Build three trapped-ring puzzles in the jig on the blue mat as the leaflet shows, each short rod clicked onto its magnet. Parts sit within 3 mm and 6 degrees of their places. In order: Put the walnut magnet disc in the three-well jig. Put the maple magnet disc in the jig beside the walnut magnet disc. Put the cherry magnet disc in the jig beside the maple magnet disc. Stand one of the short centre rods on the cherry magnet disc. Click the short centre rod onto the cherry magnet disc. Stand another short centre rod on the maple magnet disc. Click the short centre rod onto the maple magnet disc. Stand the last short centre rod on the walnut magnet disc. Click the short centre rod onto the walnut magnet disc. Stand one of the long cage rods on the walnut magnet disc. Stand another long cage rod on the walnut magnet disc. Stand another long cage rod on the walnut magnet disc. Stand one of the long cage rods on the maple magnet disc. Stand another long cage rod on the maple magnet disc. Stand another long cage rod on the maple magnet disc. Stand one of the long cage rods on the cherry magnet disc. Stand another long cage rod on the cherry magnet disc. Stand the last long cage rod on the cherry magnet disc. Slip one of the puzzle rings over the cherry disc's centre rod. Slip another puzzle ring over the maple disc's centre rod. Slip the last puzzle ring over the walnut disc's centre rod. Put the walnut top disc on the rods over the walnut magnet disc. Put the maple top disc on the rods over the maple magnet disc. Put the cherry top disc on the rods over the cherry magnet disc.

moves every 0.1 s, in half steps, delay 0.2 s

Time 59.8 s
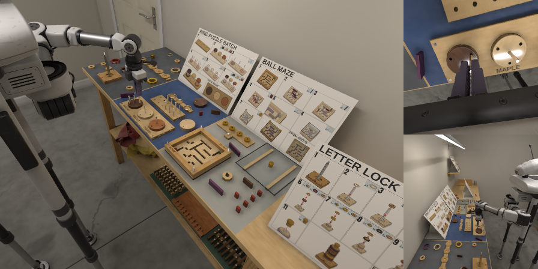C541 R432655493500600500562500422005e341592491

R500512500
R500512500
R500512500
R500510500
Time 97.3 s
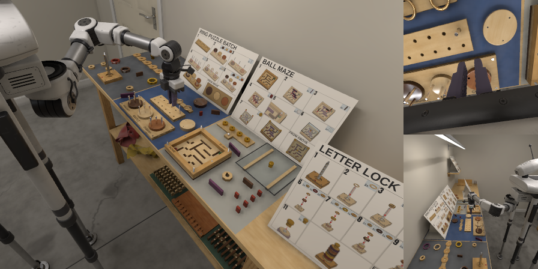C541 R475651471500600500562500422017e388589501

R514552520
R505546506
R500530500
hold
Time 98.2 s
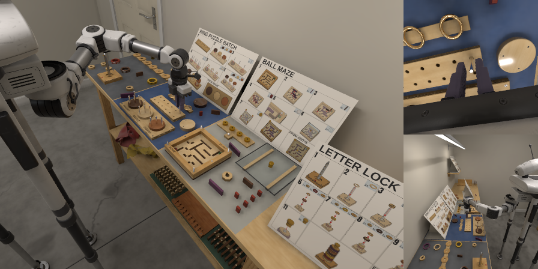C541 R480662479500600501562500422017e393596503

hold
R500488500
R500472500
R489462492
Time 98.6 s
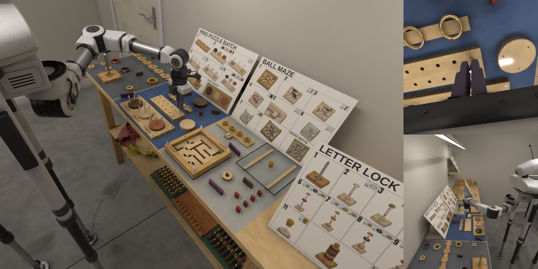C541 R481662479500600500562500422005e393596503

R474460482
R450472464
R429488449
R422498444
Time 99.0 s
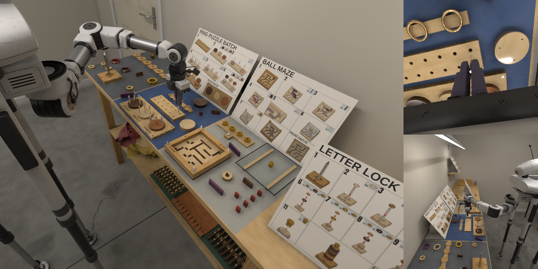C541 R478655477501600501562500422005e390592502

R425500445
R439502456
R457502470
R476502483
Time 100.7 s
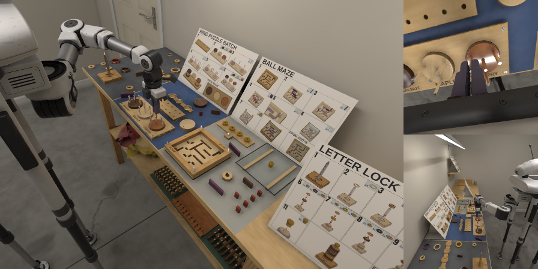C541 R456658462500600500562500422005e374591501

R500502500
hold
hold
R500500500500500500510
R500500500500500500509
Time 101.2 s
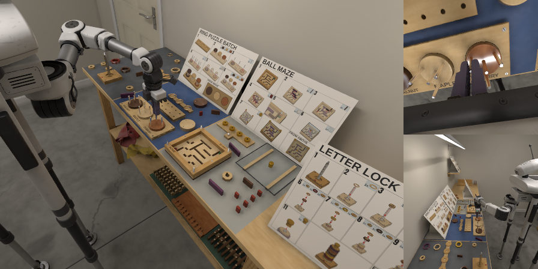C541 R456659462500600500562500422005e375592502

hold
hold
R500496500
R500482500
R502470504500500500538
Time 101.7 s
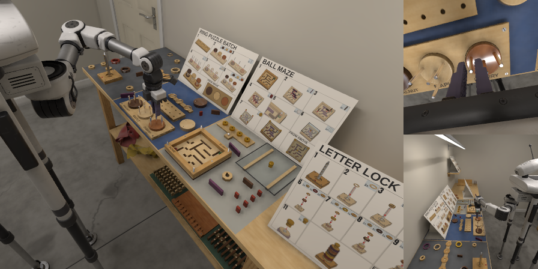C541 R456659462500600500562500422014e375592502

R514462515
R532464529
R554478548e533490500
R569492565
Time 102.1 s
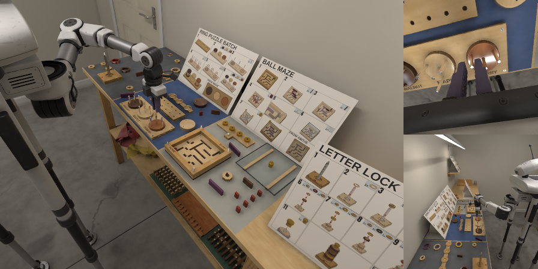C541 R457653463500600500562500422014e375590501

R576500572
R577504574
R576508572
R572518568
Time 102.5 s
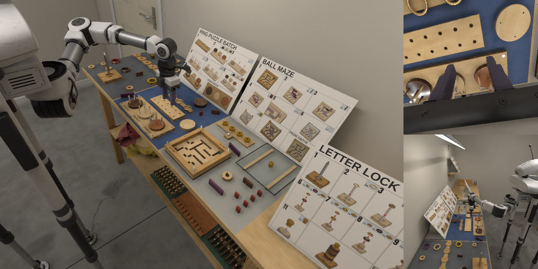C541 R471650475500600500562500422052e384590501

R554544552
R534564535
R517562516
R506546504
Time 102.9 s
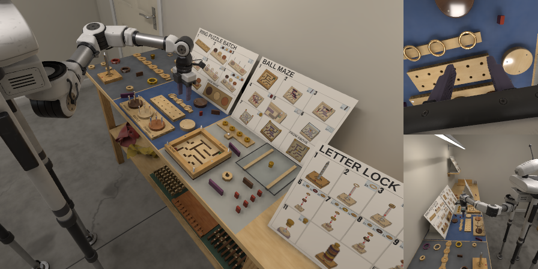C541 R487657490500600500562500422052e397596502

R500524500
hold
hold
R501522502500500500496
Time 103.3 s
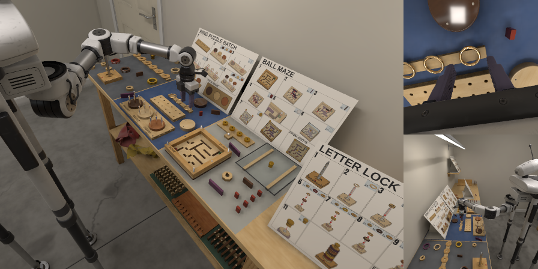C541 R488665491500600500562500422052e398599503

R501542502
R500536500
R500516500
hold
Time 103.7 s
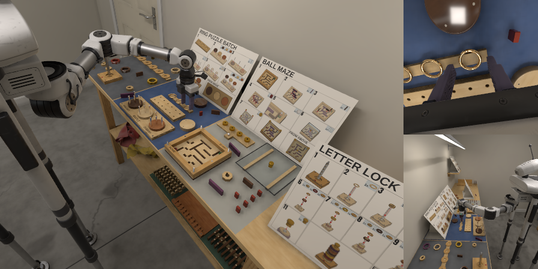C541 R488671491500600500562500422050e398602503

hold
R500500500500500500480
hold
hold
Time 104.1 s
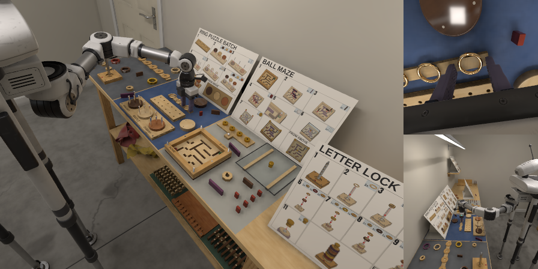C541 R488671491500600500562500422048e398603503

hold
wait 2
R500488500
R500472500
R499444498
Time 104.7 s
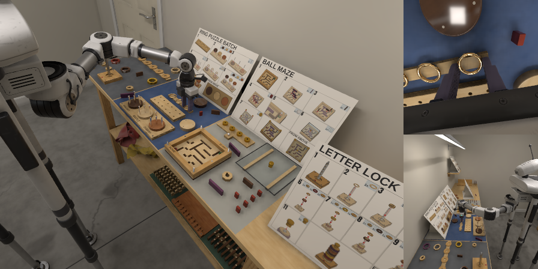C541 R488671491500600500562500422038e398603503

R494422492
R473422471
R452438445
R439466427
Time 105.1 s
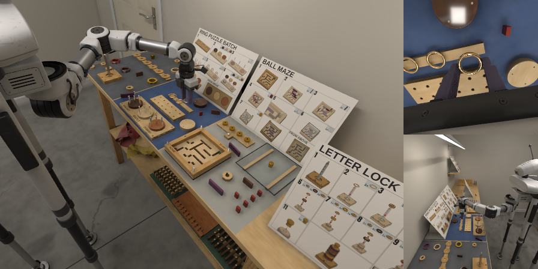C541 R487658490500600501562500422038e397597502

R432488417
R427500413
R426502414
R430500418
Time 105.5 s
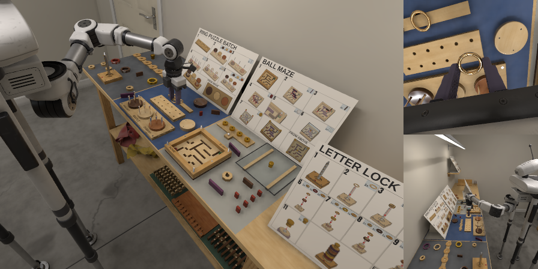C541 R473652474500600501562500422038e387591502

R435502425
R453506443
R469508464
R484506481
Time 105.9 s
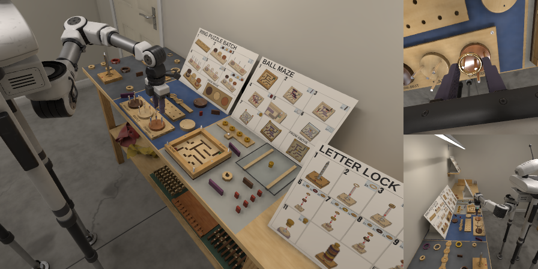C541 R459652458500600501562500422038e379588501

hold
hold
hold
R500516500
R502530499
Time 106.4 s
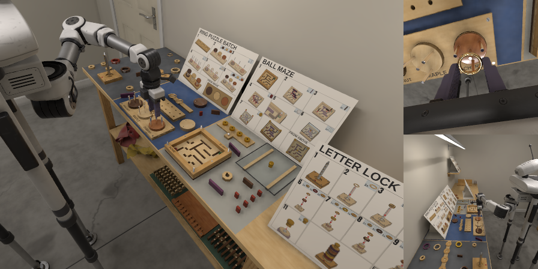C541 R456653454500600500562500422038e378588501

R502540499
R500544500e506510504
R500542500
R500536500
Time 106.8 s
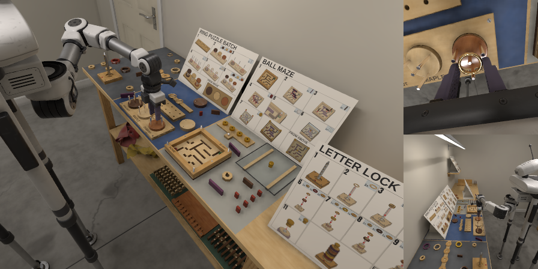C541 R456659454500600500562500422038e379590502

R500528500
R500518500
hold
hold
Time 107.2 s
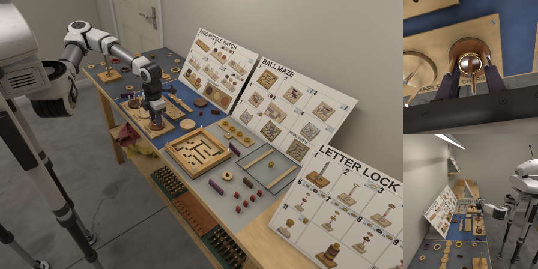C541 R456667454500600500562500422038e380593502

R500500500502498499510
R500500500502498499509
R500500500500500500500
hold
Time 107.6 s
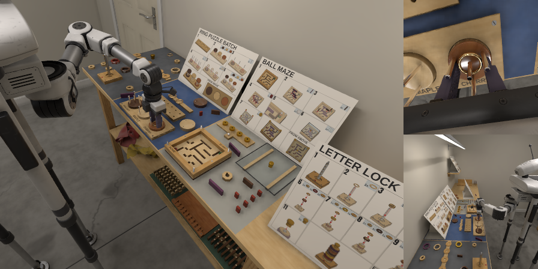C541 R456667454500600501563500422038e380593502

R500498500
R500482500
R500460500
R500438500
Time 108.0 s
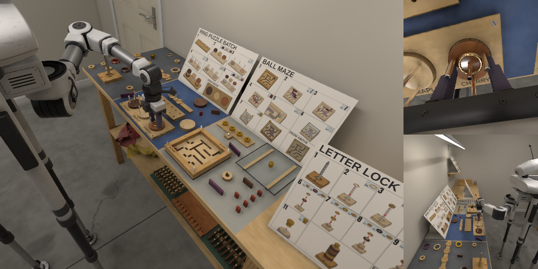C541 R456667454500600501563500422047e380593502

R502426504500500500505
R507436519
R515454541
R527476567
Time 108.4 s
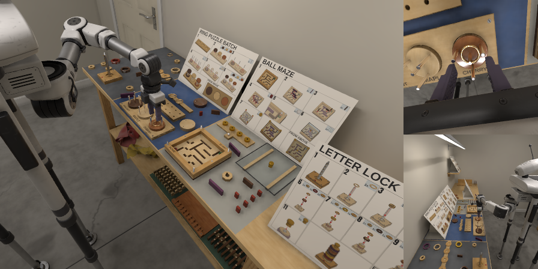C541 R456655455501600501563500422047e378588501

R537492587
R540500598
R539500601
R539500601
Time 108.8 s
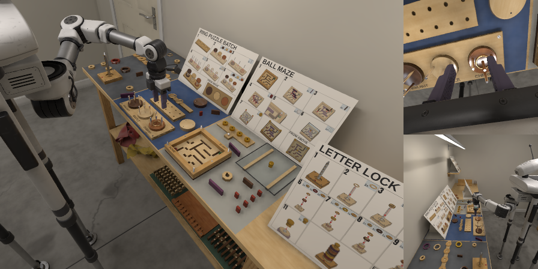C541 R462649468500600500563500422052e377588501

R539502601
R541510600
R538524593
R528550569
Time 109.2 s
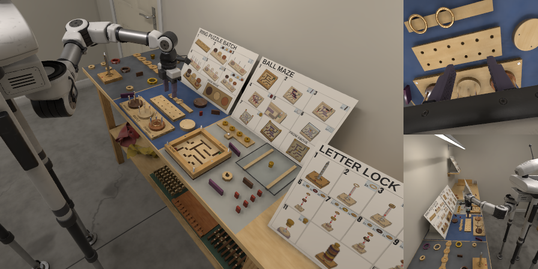C541 R470649489500600500563500422052e380591502

R517572541
R509570518
R503550505
R500526500
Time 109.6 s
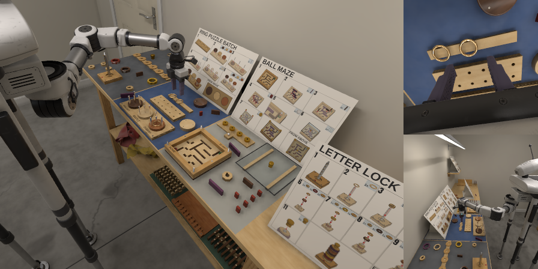C541 R477658504500600500563500422052e385598503

hold
hold
hold
R500522500499500498496
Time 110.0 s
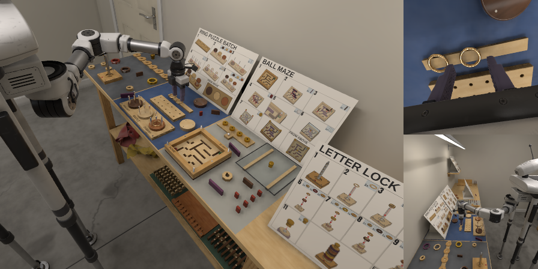C541 R477665505500600501563500422052e386601504

R500540500
R500534500
R499514498
R499504498
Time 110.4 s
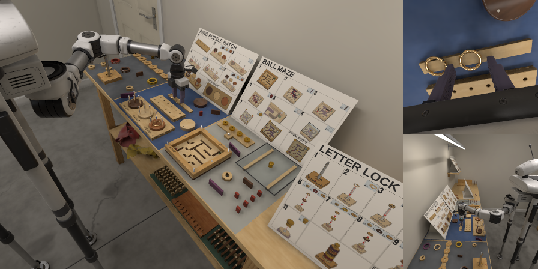C541 R477671505501600500563500422052e385604504

R500500500
hold
R500500500500500500480
R500500500
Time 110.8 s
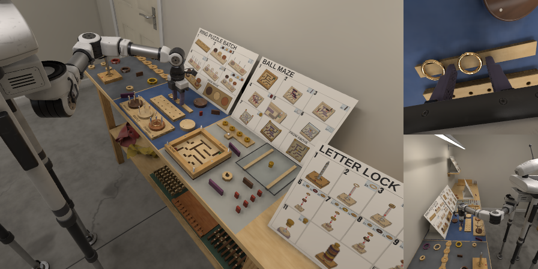C541 R477671505501600501563500422048e385604504

hold
hold
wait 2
R500488500
R500472500
